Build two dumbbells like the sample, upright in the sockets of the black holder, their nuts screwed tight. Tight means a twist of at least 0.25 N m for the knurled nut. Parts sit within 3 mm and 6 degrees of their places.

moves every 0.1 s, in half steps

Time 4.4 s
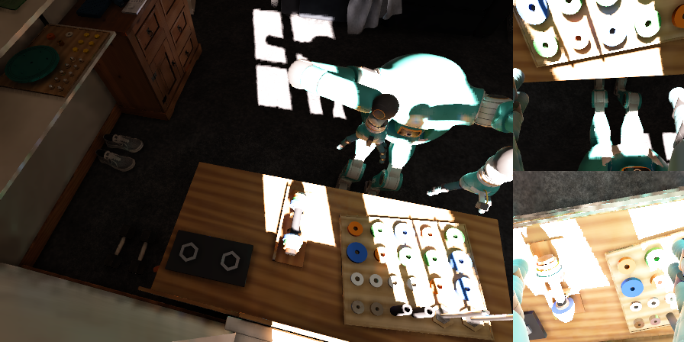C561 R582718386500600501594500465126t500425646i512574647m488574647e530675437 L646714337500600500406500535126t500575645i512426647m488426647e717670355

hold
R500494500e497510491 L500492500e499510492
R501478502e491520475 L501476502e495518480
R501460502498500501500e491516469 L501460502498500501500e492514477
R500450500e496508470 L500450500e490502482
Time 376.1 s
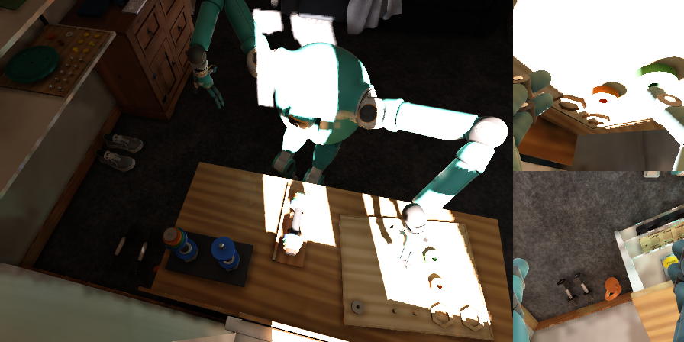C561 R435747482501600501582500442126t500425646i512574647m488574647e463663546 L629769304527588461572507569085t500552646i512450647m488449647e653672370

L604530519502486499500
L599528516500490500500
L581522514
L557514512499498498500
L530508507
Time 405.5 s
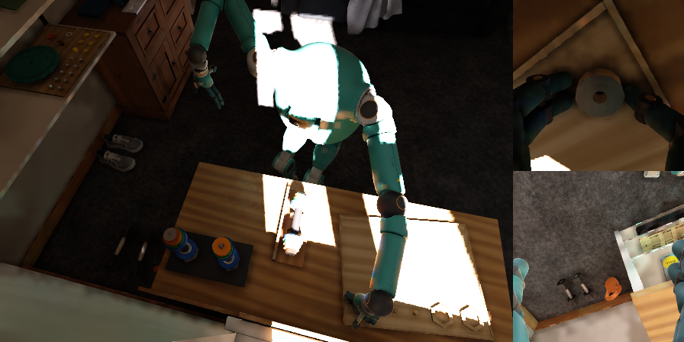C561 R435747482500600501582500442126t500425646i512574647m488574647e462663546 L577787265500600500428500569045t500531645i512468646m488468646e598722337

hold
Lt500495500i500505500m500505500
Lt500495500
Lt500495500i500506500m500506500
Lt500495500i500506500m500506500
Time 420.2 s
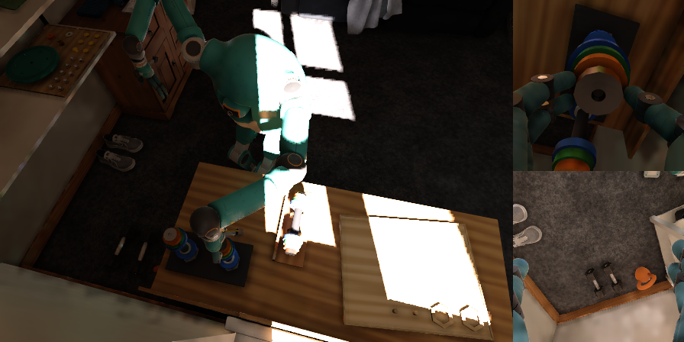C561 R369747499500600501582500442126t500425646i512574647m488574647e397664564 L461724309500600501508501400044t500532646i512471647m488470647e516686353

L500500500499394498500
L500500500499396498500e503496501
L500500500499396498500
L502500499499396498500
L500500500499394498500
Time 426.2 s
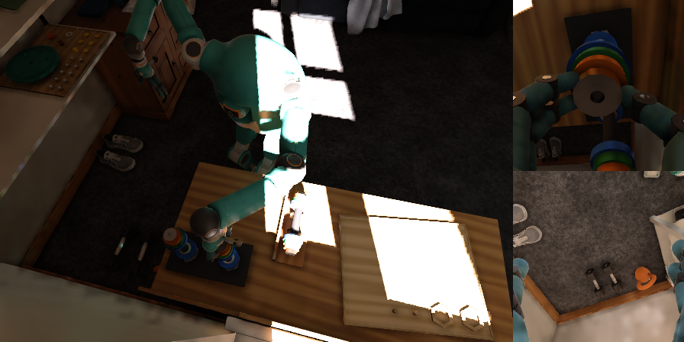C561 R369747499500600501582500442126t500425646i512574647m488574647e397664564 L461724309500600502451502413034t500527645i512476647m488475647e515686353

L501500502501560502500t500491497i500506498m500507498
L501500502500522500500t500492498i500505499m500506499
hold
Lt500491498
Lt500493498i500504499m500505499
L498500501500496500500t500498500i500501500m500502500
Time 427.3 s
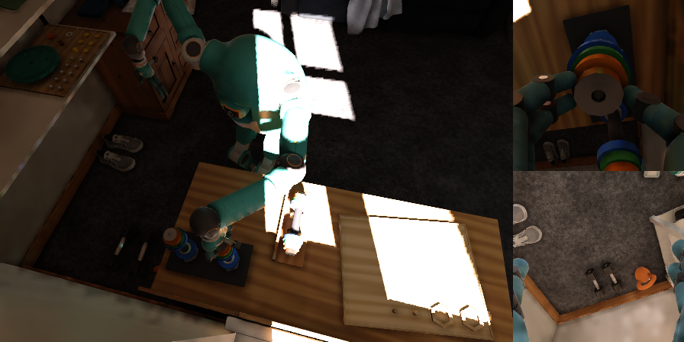C561 R369747499500600501582500442126t500425646i512574647m488574647e397664564 L461724309501600502461502408042t500531645i512472647m488472647e515686353

L500498500499398498500t500501500i500497500
L500502500499396498500
L500500500499396498500m500499500
L502500499499394498500e504498501
L500500500499394498500
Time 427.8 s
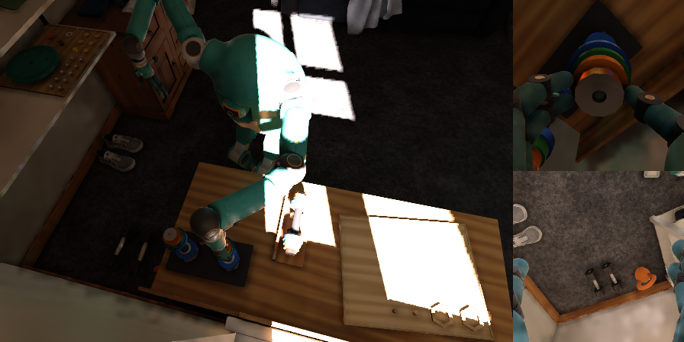C561 R369747499500600501582500442126t500425646i512574647m488574647e397664564 L461724309500600502555502416045t500532645i512469647m488469647e515687353

L500498500499396498500
L500498500499396498500
L500502500499396498500e505496502
L500502500499396498500
L500500500497396499500
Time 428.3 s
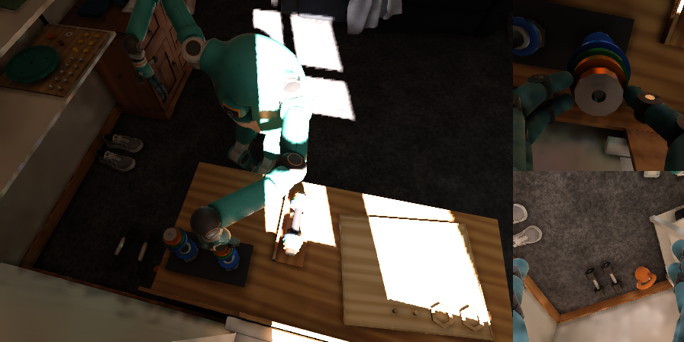C561 R369747499500600501582500442126t500425646i512574647m488574647e397663564 L461724309500600502600500499045t500532645i512469647m488469647e516686354

L500502500499396498500
L500498500499394498500
L500500500499396498500e503496501
L500500500499396498500
L500498500499396498500
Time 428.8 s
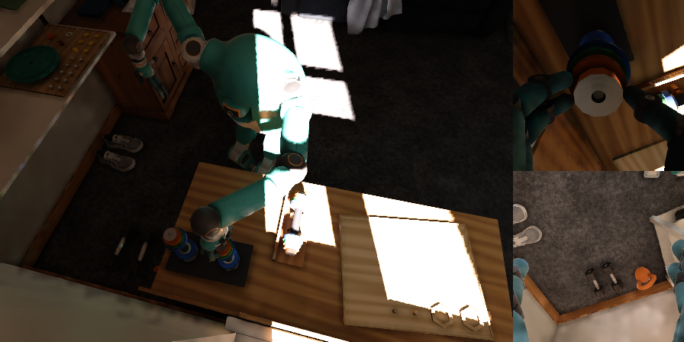C561 R369747499500600501582500442126t500425646i512574647m488574647e396663564 L461724309500600501564499577045t500532645i512469647m488469647e516686354

L500500500499396498500
L500500500499396498500
L500500500499394498500e503492501
L500500500499394498500
L500500500497396499500
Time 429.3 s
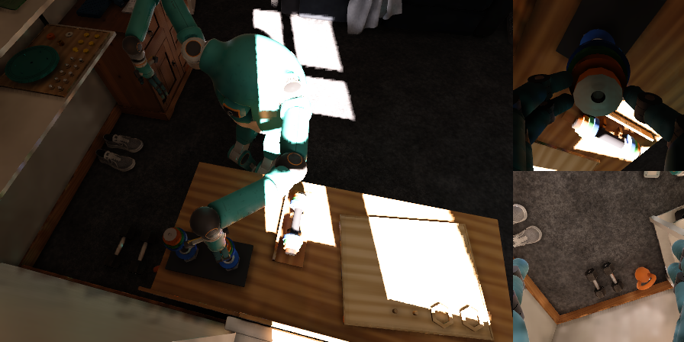C561 R369747499500600501582500442126t500425646i512574647m488574647e397664564 L461724309500600501461499592045t500532645i512469647m488469647e516686354

L500500500499396496500
L500500500499396498500
L500500500499396498500
L502500499499396498500e500496500
L500500500499394498500
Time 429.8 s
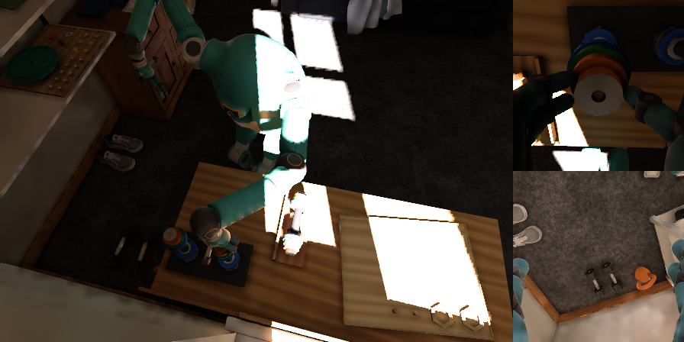C561 R369747499500600501582500442126t500425646i512574647m488574647e397664564 L461724309501600502402500518045t500532645i512469647m488469647e516686354

L500500500499402498500
L500500500499438498500
hold
hold
hold
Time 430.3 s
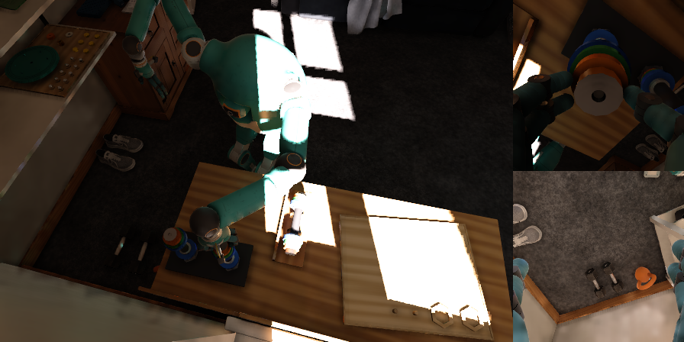C561 R369747499500600501582500442126t500425646i512574647m488574647e397664564 L461724309501600502404501472045t500532645i512469647m488469647e515686354

L500500500500504500500t500495500i500505500m500506500
L500500500500508500500
L500500500500518500500t500498500i500502500m500501500
L500500500500532500500t500495499i500504499m500503499
L500500500501562502500t500488496i500509497m500509497
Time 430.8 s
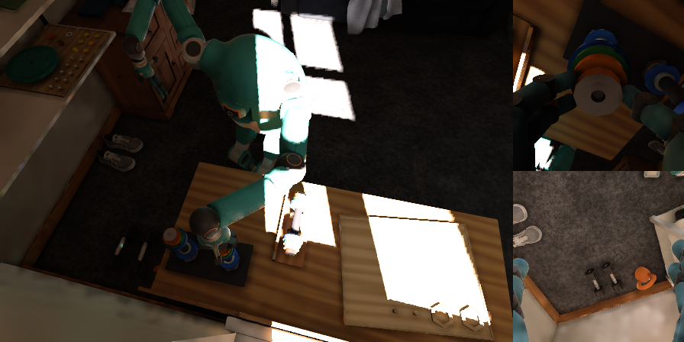C561 R369747499500600501582500442126t500425646i512574647m488574647e397664564 L461724309501600502402501482038t500529646i512473647m488473647e515686354

L500500500501590504500t500481494i500514496m500514496
L501500502503602501500t500482494e503494503
L501500502501604502500t500482494i500512497m500514496
L500500500501604504500t500483495i500511498m500513497
L502500499503604501500t500485495i500510498m500512497
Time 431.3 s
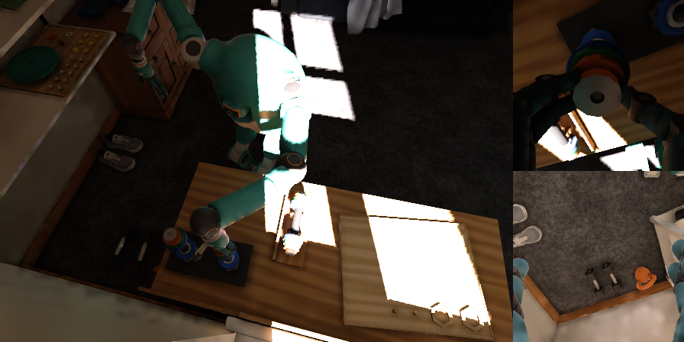C561 R369747499500600501582500442126t500425646i512574647m488574647e397664564 L461724309500600502429499570033t500526645i512476646m488475646e516686354

L502500499503604501500t500486496i500509498m500511497
L500500500503604503500t500487496i500507498m500509498
L500500500501606504500t500488497i500506499e504496501
L502500499501606502500t500489497m500508499
L502500499503606501500i500505499m500507499
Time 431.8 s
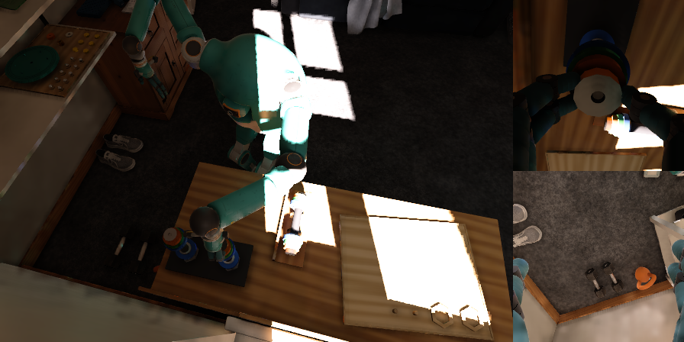C561 R369747499500600501582500442126t500425646i512574647m488574647e397663564 L461724309501600501520499598034t500527645i512476646m488475646e516686354

L500500500503604501500t500490497
L500500500503604503500t500491498i500504499m500506499
L502500499503606503500
L500500500503604501500t500492498i500503499m500505499e498494501
L500500500503604501500
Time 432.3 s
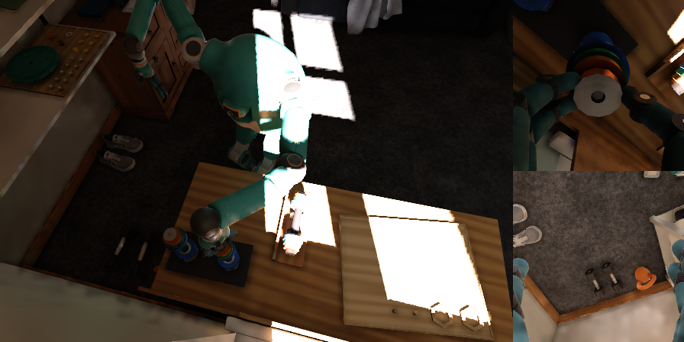C561 R369747499500600501582500442126t500425646i512574647m488574647e397664564 L461724309500600502589499546034t500527646i512476646m488475646e515686353

L500500500501606502500t500493498i500502500m500504499
L499500498501604502500
L499500498503604501500t500492498i500503499
L498500501503604501500i500504499m500505499
L498500501501606502500e503492501
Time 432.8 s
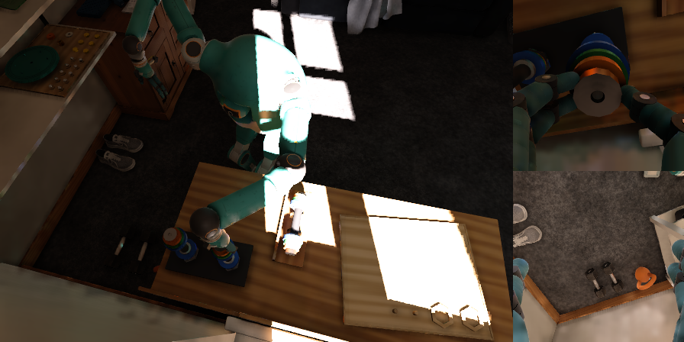C561 R369747499500600501582500442126t500425646i512574647m488574647e397664564 L461724309501600502583500444035t500527646i512475646m488475646e515687353

L498500501501606502500
L498500501503604501500
L498500501503604501500
L498500501501606504500
L498500501501606504500
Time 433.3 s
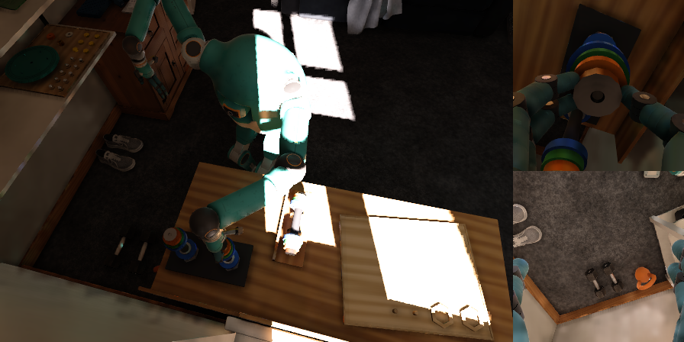C561 R369747499500600501582500442126t500425646i512574647m488574647e397664564 L461725309501600502498502400035t500527645i512475646m488475646e515687353

L498500501501606502500
L499500503503598501500e498494501
L499500503502560499500
L501500502500520500500
hold
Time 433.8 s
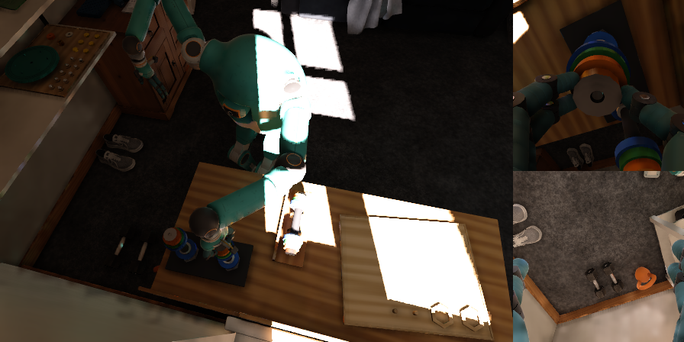C561 R369747499500600501582500442126t500425646i512574647m488574647e397664564 L461725309501600501436502423034t500527645i512475646m488474647e515686353

hold
hold
L500500500500498500500t500494498i500503499m500504499
L500500500500492500500t500498500i500501500m500501500
L501500502500482500500t500501500i500499500m500499500
L499500503500468500500t500502500i500498500m500498500
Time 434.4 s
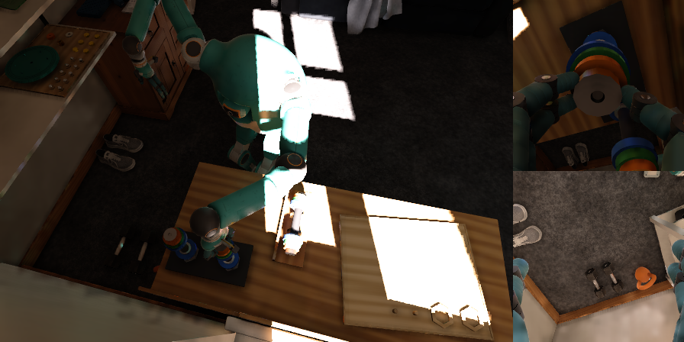C561 R369747499500600501582500442126t500425646i512574647m488574647e397664564 L461725309501600501441501419036t500528646i512475646m488474647e516686353

L500500500499438498500t500503500i500496500m500497500
L500500500499410498500t500503500i500496500m500496500
L500500500499398498500
L500500500499394498500i500498500e501496502
L500500500499394498500
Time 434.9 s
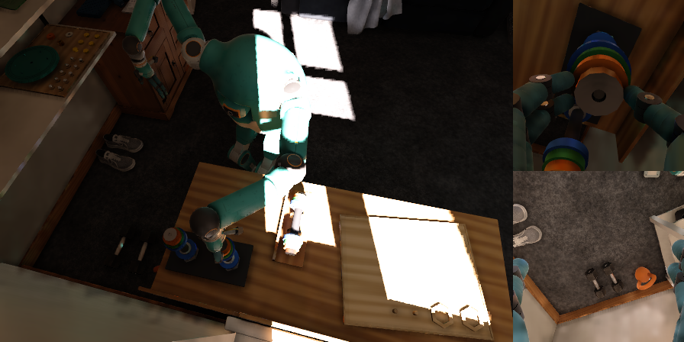C561 R369747499500600501582500442126t500425646i512574647m488574647e397664564 L461725309501600502517502402044t500532646i512470646m488470647e515686353

L500500500497396499500i500499500
L500504500497396499500
L500498500497396499500
L502498499499394498500e500496500
L500500500499394498500
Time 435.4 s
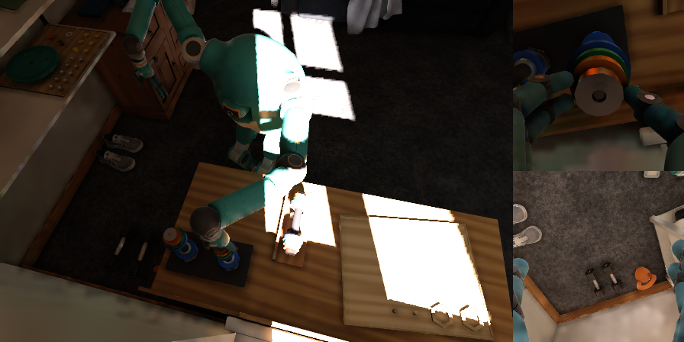C561 R369747499500600501582500442126t500425646i512574647m488574647e397664564 L461725309501600501592500460045t500532646i512470646m488469647e516687353

L500500500499396498500
L500498500497396499500
L500502500497396499500e504498501
L500500500499396498500
L500498500499396498500
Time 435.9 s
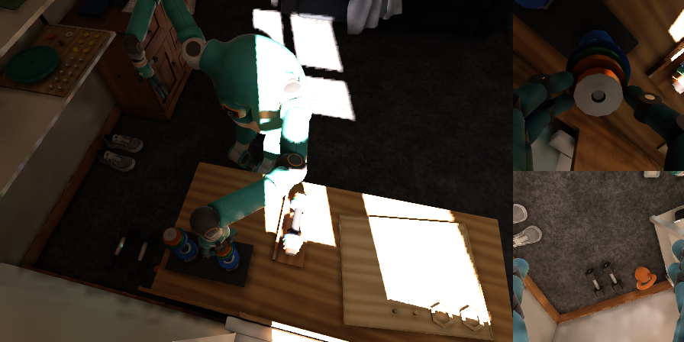C561 R369747499500600501582500442126t500425646i512574647m488574647e397664564 L461725309501600501589499546045t500532646i512470646m488469647e516686353

L500500500497396499500
L500502500497396499500e504498501
L500500500497394499500
L500498500497394499500
L500500500499396498500
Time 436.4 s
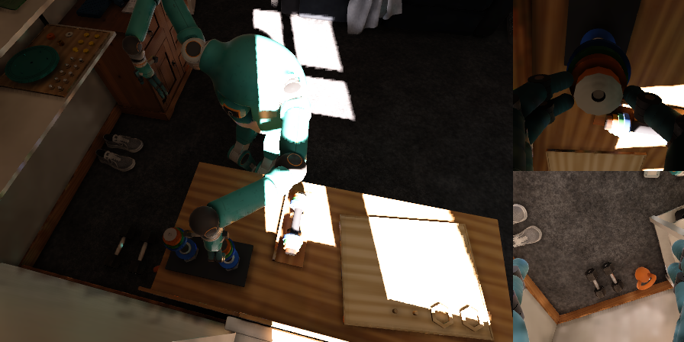C561 R369747499500600501582500442126t500425646i512574647m488574647e397664564 L461724309501600501500499600045t500532646i512470646m488469647e516686353

L500502500500396500500e500496500
L500500500497396499500
L500500500497396499500
L500502500499396498500
L500500500499396498500
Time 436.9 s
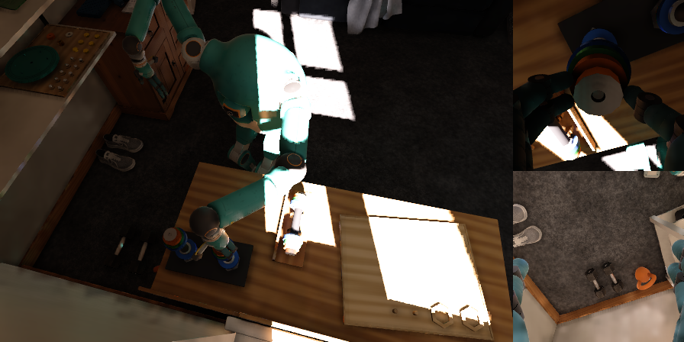C561 R369747499500600501582500442126t500425646i512574647m488574647e397664564 L461725309501600501417500555045t500532646i512470646m488469647e515686353

L500500500497394499500e502496499
L500500500497394499500
L500498500497404499500
L500500500499440498500
L500502500500478500500
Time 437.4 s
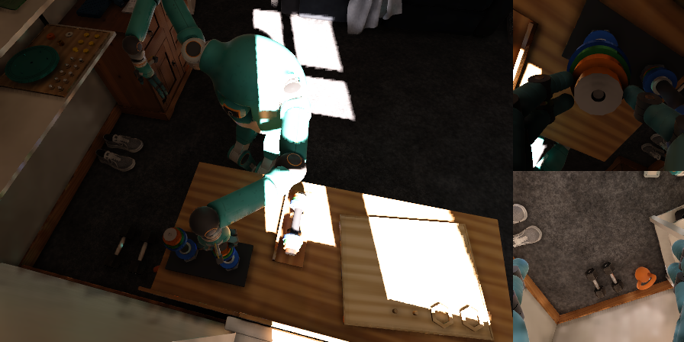C561 R369747499500600501582500442126t500425646i512574647m488574647e397664564 L461725309501600501404502474045t500532646i512470646m488469647e515686353

hold
hold
L500500500500504500500t500495500i500504500m500504500
L500500500500508500500i500505500m500505500
L500500500500518500500i500505500m500505500
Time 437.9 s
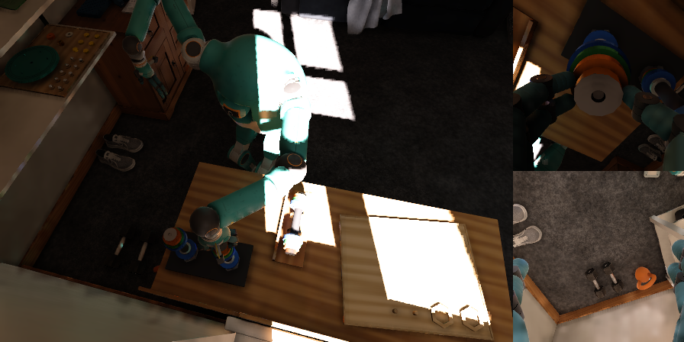C561 R369747499500600501582500442126t500425646i512574647m488574647e397664564 L461725309501600501403501474039t500529646i512472646m488472647e516686353

L500500500502532499500t500495498i500503499m500504499
L500500500502562499500t500487496i500508498m500508498
L501500502501590502500t500483495i500511497m500511497e504492501
L503498501501602502500t500485495i500509497
L503498501503604501500t500484495i500511497m500513496
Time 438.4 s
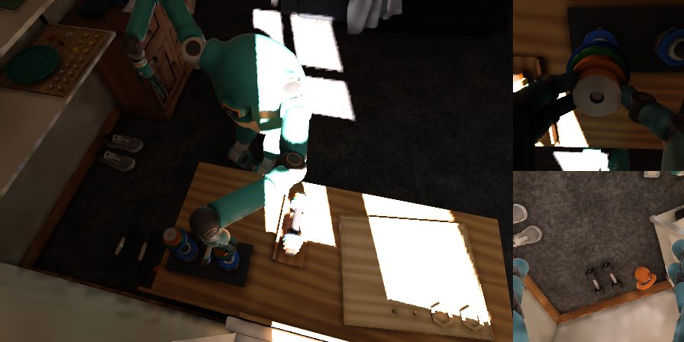C561 R369747499500600501582500442126t500425646i512574647m488574647e397663564 L461725309501600501407501537033t500526645i512476646m488474646e516686354

L501498502503606501500t500485496i500510498m500512497
L500498500501604502500t500486496i500509498m500511497
L502498499501604502500t500487496i500508498m500510497
L502498499503606501500t500489497i500506499m500508498
L502500499503606501500t500490497e500496500
